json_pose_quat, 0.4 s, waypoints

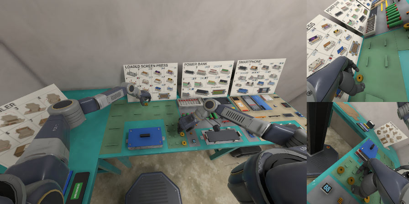R 374 -220 57, 0 0 -100, -17 99 0, 24, tips 15 20 124, 15 74 125, 6 44 75, -10 40 66, -21 38 59. L 631 6 59, -1 0 -100, -59 81 0, 24, tips 15 -20 124, 15 -74 125, 7 -44 75, -10 -40 67, -21 -39 60. Base. Camera 112 -8 667, 65 -5 -76, -8 -100 0
{"right": {"position": [0.374, -0.220, 0.057], "rotation": [0.000, -0.086, 0.996, 0.002], "gripper": 0.024, "thumb": [0.015, 0.020, 0.124], "index": [0.015, 0.074, 0.125], "middle": [0.006, 0.044, 0.075], "ring": [-0.010, 0.040, 0.066], "little": [-0.021, 0.038, 0.059]}, "left": {"position": [0.631, 0.006, 0.059], "rotation": [0.006, 0.310, -0.951, 0.000], "gripper": 0.024, "thumb": [0.015, -0.020, 0.124], "index": [0.015, -0.074, 0.125], "middle": [0.007, -0.044, 0.075], "ring": [-0.010, -0.040, 0.067], "little": [-0.021, -0.039, 0.060]}, "base": [0.000, 0.000, 0.000]}

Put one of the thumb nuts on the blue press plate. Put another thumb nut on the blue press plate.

{"right": {"position": [0.374, -0.219, 0.057], "gripper": 0.025, "index": [0.015, 0.075, 0.125], "little": [-0.021, 0.039, 0.059]}, "left": {"position": [0.656, 0.004, 0.051], "rotation": [0.000, 0.341, -0.940, 0.002], "thumb": [0.015, -0.019, 0.124], "middle": [0.007, -0.044, 0.074], "ring": [-0.010, -0.040, 0.066]}}
